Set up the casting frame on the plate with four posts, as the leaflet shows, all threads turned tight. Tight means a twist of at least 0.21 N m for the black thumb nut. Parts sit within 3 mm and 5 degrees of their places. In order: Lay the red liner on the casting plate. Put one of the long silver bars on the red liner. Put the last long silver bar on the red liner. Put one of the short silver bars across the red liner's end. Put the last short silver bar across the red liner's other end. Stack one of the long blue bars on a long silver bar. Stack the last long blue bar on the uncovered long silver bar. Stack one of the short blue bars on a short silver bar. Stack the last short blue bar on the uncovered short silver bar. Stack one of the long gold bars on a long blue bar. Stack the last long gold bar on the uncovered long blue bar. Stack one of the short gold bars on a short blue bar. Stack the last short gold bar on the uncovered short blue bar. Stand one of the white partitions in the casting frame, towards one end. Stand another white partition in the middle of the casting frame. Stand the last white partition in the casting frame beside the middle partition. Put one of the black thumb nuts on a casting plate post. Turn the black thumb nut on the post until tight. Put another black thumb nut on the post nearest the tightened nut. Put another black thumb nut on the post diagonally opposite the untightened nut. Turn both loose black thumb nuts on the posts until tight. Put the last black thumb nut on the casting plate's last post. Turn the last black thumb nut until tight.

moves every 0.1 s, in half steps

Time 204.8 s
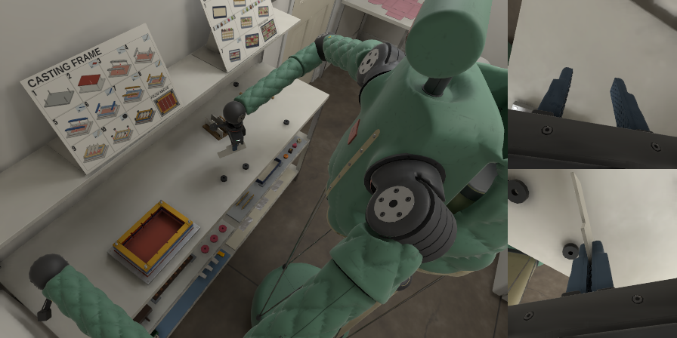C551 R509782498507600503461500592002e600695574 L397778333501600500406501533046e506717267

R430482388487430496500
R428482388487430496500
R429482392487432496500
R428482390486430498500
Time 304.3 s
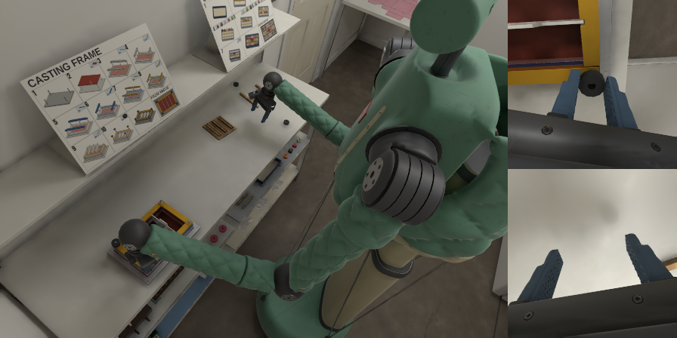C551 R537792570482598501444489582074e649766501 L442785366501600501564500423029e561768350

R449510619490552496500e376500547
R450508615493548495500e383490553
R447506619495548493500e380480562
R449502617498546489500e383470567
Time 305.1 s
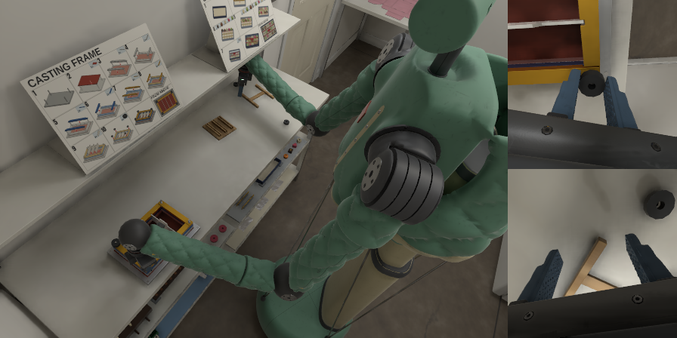C551 R514797621494600499510502599074e601755527 L442785366501600501564500423029e561768350

R469496574502528490503
R479496551501520492500
R488494532503512494500
R496494513
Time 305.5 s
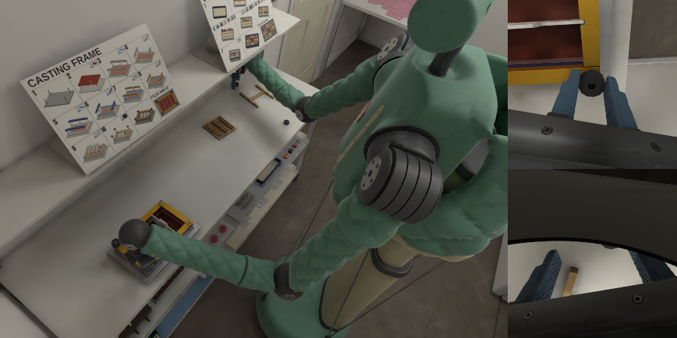C551 R508797633500600499526501597077e590747536 L442785366501600501564500423029e561768350

hold
hold
R502496498500500500500
hold
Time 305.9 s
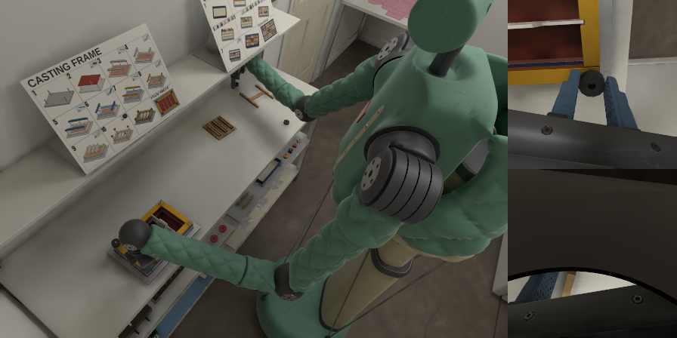C551 R508797634500600500526500596077e589746536 L442785366501600501564500423029e561768350

R500496498
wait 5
R502494498
hold
hold
hold
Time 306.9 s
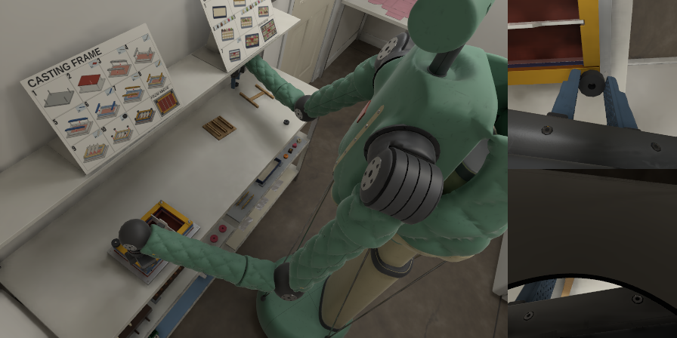C551 R508797634500600500526500596077e589746537 L442785366501600501564500423029e561768350

R501500496
R501506496
R501516496
R503522496
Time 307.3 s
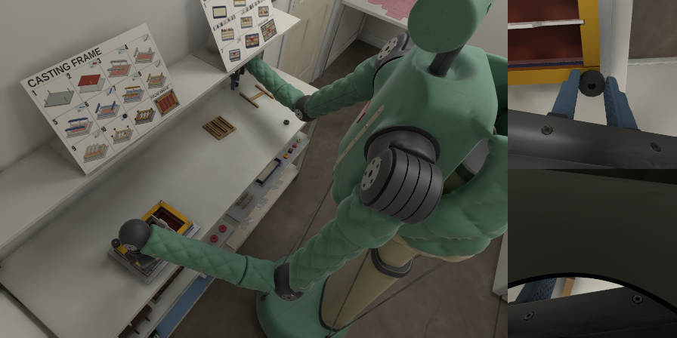C551 R508800634500600499526500596077e589746536 L442785366501600501564500423029e561768350

R503518496
R501510496
R501502496
hold
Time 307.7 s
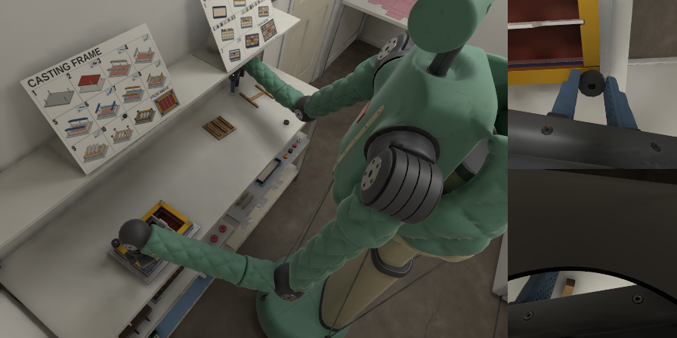C551 R508803634500600500526500596077e589747536 L442785366501600501564500423029e561768350

R502496498502500500460
R502496498502500500460
R501496496500500500460
hold
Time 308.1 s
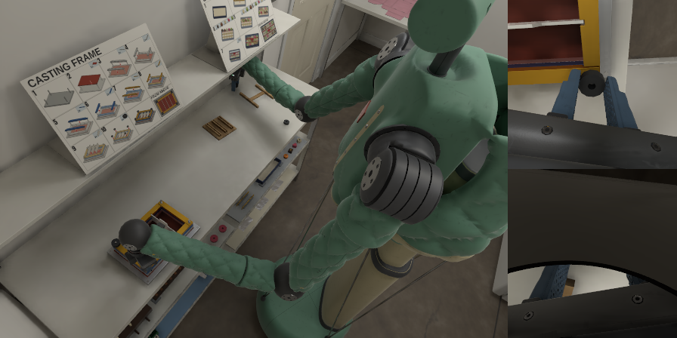C551 R508803634500600500526500596045e590747536 L442785366501600501564500423029e561768350

R500496498500500500460
R502496498500500500463
hold
hold
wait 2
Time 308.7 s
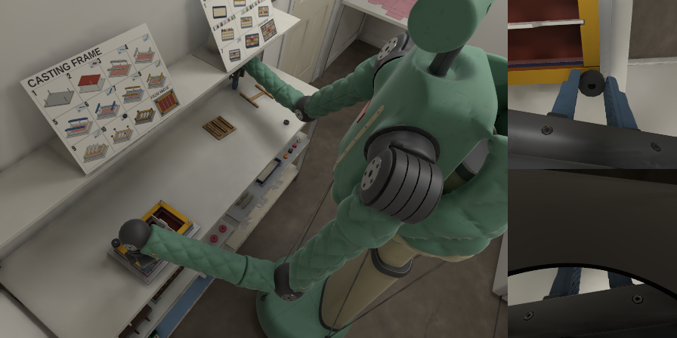C551 R508803634500600500526500596027e589747536 L442785366501600501564500423029e561768350

R500490498
R501484496
R498478486501494504500
R495474471500488510500
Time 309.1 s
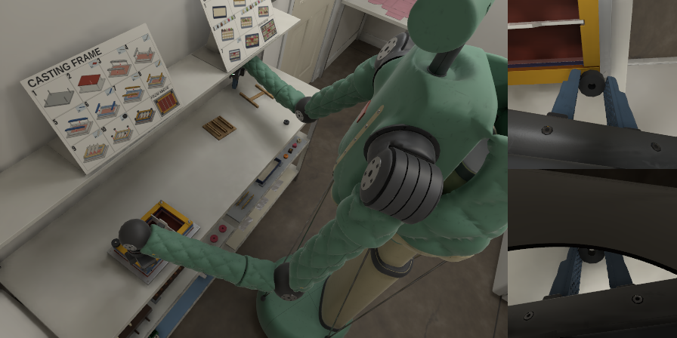C551 R508800632498600500523500597027e590747535 L442785366501600501564500423029e561768350

R490468450503478519500e516526464
R486466431504466523500e529536452
R482472406509454528500e547544441
R478476391513444531500e560544435
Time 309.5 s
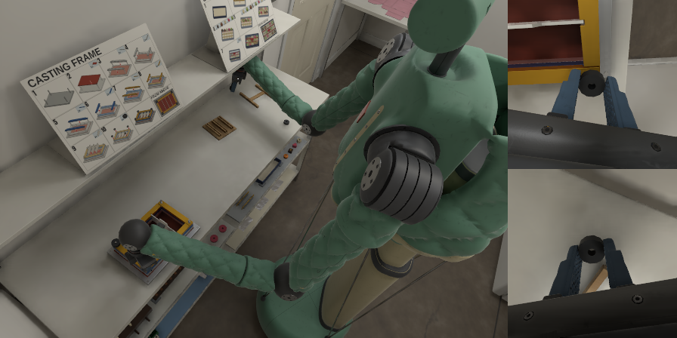C551 R504794615480598502495497600027e599756524 L442785366501600501564500423029e561768350

R477482376518438527500e568542435
R479484375523438522500e570534447
R478490370526434517500e570524457
R477490374527434511500e565514475
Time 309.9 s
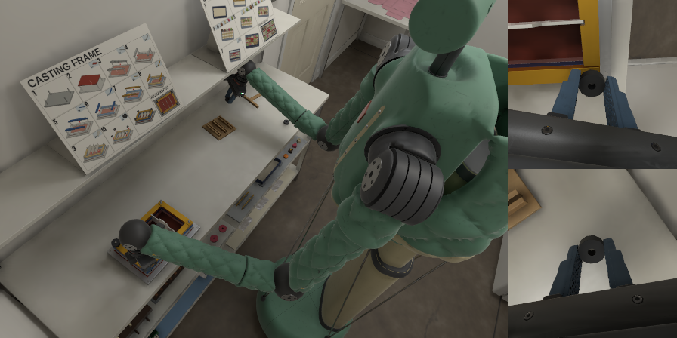C551 R499792589464593506452477584027e616764511 L442785366501600501564500423029e561768350

R475492374528434503500e557508490
R475492374531434499500e546502502
R471490373529434495500e534496514
R467488373528432493500e518492525
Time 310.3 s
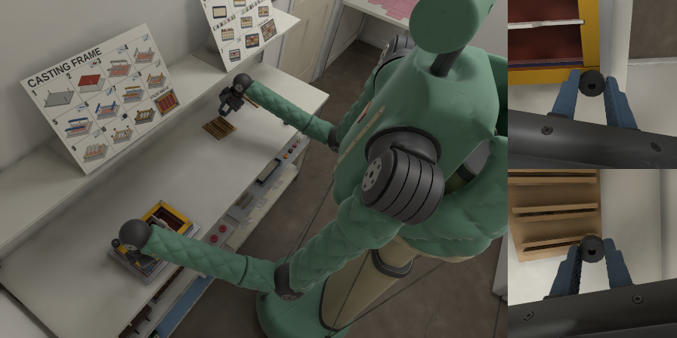C551 R493790562463592508419463545027e628765510 L442785366501600501564500423029e561768350

R465488374526432488500e498488534
R463488376524434488500e481486539
R460488377523434486500e467484541
R458488379521432485500e451484538
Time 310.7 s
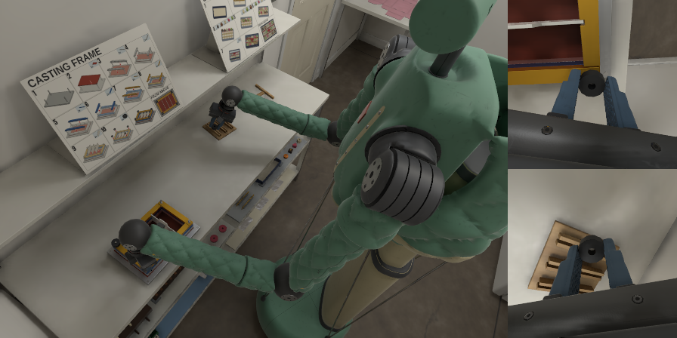C551 R486788539467594508406467500027e627762518 L442785366501600501564500423029e561768350

R456486381519432485500e437482534
R458488381519432485500e428482528
R456486379517432485500e419480524
R456486381515432484500e412480517
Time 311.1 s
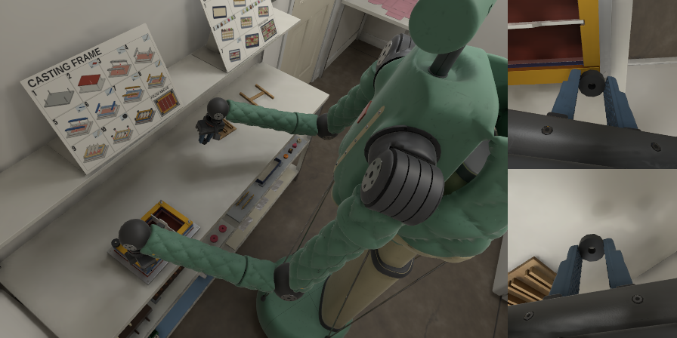C551 R476786513474596507415481450027e614759524 L442785366501600501564500423029e561768350

R454486378515430484500e403478510
R454488378513430486500e398478501
R454486380511430486500e396476492
R454486380509428485500e391474485
